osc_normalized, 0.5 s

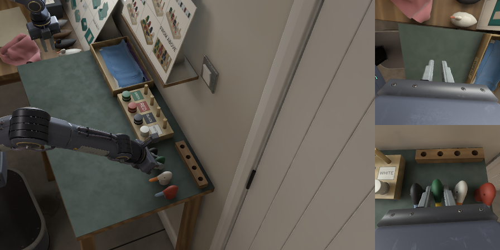R 608 -434 43, 65 -1 -76, -1 -100 0, 27. L 458 180 131, 9 -1 -100, 99 -9 9, 18. Base. Camera 93 -1202 1362, 40 50 -76, 85 -52 11

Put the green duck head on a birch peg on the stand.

[0.051, 0.129, 0.274, -0.012, 0.006, 0.000, 0.60, 0.000, 0.000, 0.000, 0.000, 0.000, 0.000, 0.67, 0.000, 0.000, 0.000]
